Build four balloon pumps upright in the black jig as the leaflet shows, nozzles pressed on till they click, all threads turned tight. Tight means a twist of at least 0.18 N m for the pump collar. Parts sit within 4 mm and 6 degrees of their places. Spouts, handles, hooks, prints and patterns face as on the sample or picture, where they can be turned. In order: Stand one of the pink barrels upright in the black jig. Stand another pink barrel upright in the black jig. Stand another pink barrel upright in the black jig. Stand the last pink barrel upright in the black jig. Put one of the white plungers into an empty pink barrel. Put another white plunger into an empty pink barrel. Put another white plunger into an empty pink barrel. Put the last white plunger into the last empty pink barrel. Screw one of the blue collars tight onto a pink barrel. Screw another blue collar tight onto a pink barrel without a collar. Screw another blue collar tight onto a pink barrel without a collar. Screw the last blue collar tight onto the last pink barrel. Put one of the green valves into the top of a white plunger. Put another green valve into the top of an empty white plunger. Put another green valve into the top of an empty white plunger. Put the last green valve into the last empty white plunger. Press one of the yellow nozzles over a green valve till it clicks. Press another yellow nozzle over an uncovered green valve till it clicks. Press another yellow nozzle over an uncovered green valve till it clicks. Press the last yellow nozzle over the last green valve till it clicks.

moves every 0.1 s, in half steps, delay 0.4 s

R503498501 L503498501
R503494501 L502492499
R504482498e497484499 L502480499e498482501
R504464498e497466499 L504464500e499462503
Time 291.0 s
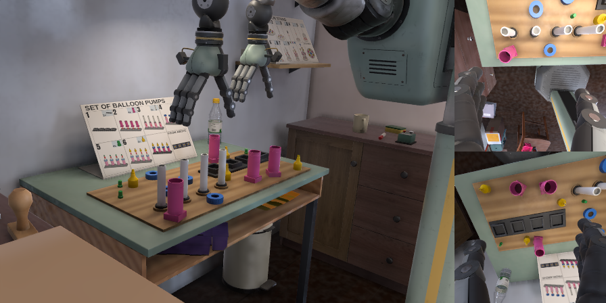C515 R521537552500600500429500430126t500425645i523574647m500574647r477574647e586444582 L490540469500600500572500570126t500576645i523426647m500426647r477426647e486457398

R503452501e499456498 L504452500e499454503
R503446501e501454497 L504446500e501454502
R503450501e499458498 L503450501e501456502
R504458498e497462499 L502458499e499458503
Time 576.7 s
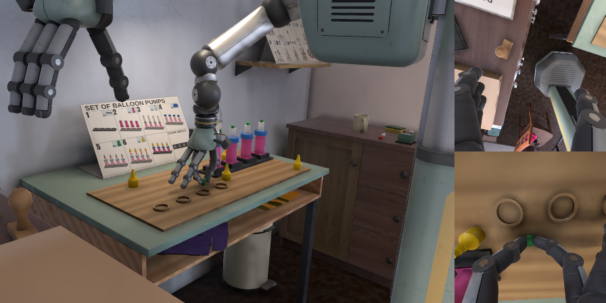C515 R487592515500600500435500424007t500487645i523598633m500511646r477598633e535476551 L454520379500600500547500588126t500576645i523426647m500426647r477426647e472437309

hold
hold
R503500501
hold
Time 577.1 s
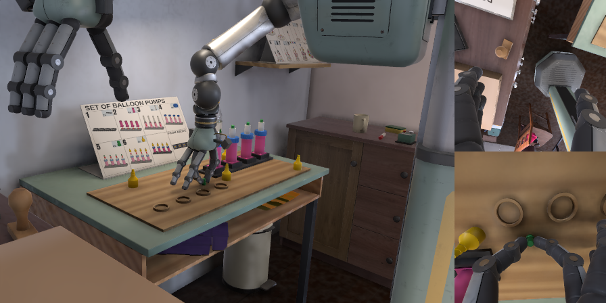C515 R487592515500600500435500424006t500487645i523592638m500511646r477591637e535476551 L454520379500600500547500588126t500576645i523426647m500426647r477426647e472437309

hold
R503496501
R503482501
R502464499
R503438501e505458511
R504418507500496500500
R506408517500486500500
R510408529499476498500
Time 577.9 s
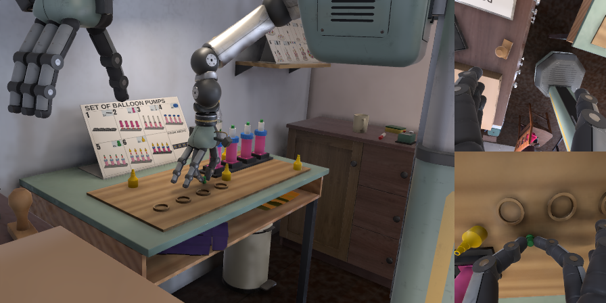C515 R487588515500600500435500424006t500487645i523592638m500511646r477591637e536474552 L454520379500600500547500588126t500576645i523426647m500426647r477426647e472437309

R511414539497468499500
R511422550498460501500
R516434559500454500500
R516444564499450498500e543458514
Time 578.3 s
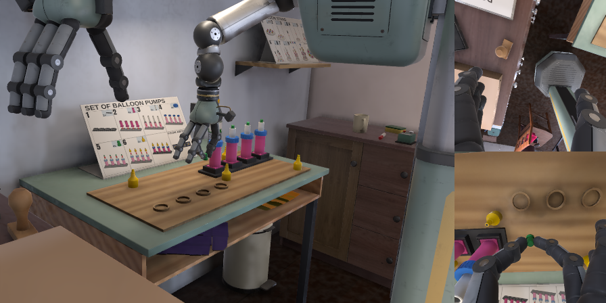C515 R488572518499600500441500420006t500487645i523592638m500511646r477591637e539465555 L454520378500600500547500588126t500576645i523426647m500426647r477426647e472436309

R517456565499448498500e536466509
R516472564500448500500e533478508
R514500551500458500500
R511526535500472500500
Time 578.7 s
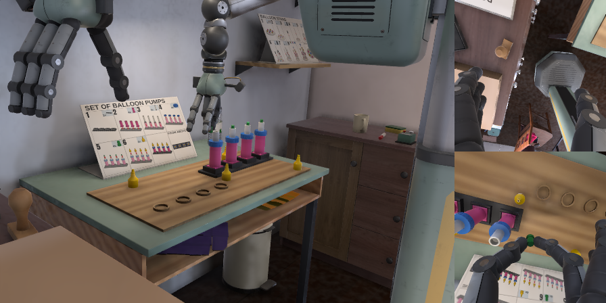C515 R490556530499600499469499405006t500487645i523592638m500511646r477591637e549455560 L454520379500600500547500588126t500576645i523426647m500426647r477426647e472436309

R506532517500486500500
R503524505
hold
R502502499
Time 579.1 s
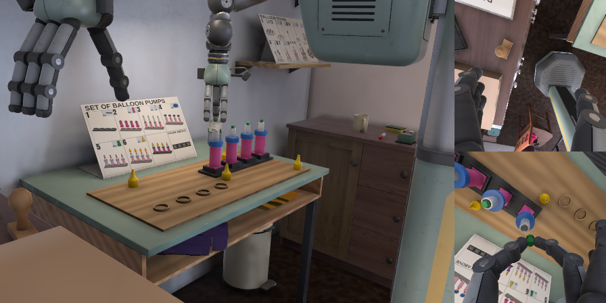C515 R493554543500600498505498400006t500487645i523592638m500511646r477591637e557450562 L454520379500600500547500588126t500576645i523426647m500426647r477426647e472436309

hold
hold
R501506502503498501500
R501512502
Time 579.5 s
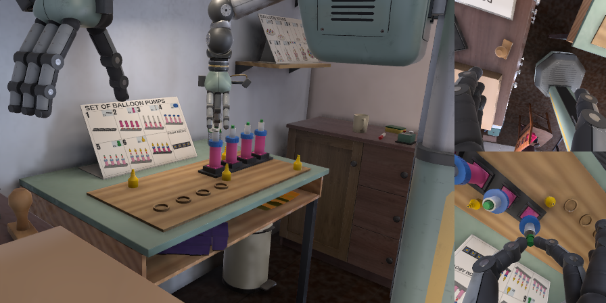C515 R493557544500600498507498400006t500487645i523592638m500511646r477591637e557452562 L454520379500600500547500588126t500576645i523426647m500426647r477426647e472436309

R502512499
R502512499
R503512501
R503510501t500502499m500497499
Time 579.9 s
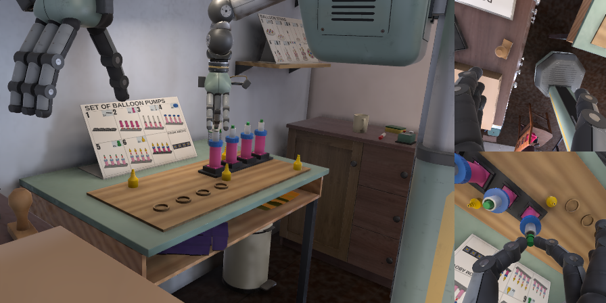C515 R493558544500600500508500400006t500487645i523592638m500511646r477591637e557452562 L454520379500600500547500588126t500576645i523426647m500426647r477426647e472436309

Rt500501500m500499500
R502502499t500499500m500501500
hold
Rt500499500m500501500
